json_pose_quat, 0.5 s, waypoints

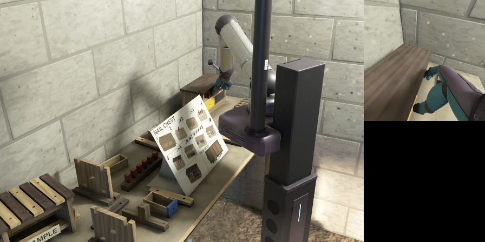R 692 -261 145, 42 20 -88, 43 -90 0, 76, tips 15 1 125, 23 92 126, 7 92 125, -10 40 66, -21 39 59. Base. Camera -926 1011 930, 76 -49 -43, -55 -83 -3
{"arm": {"position": [0.692, -0.261, 0.145], "rotation": [0.052, -0.946, -0.216, -0.236], "gripper": 0.076, "thumb": [0.015, 0.001, 0.125], "index": [0.023, 0.092, 0.126], "middle": [0.007, 0.092, 0.125], "ring": [-0.010, 0.040, 0.066], "little": [-0.021, 0.039, 0.059]}, "base": [0.000, 0.000, 0.000]}

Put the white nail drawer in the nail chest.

{"arm": {"position": [0.655, -0.247, 0.232], "rotation": [0.053, -0.946, -0.217, -0.236], "thumb": [0.015, 0.002, 0.125], "index": [0.024, 0.092, 0.125], "ring": [-0.010, 0.040, 0.065], "little": [-0.021, 0.040, 0.058]}, "base": [0.001, 0.001, 0.000]}
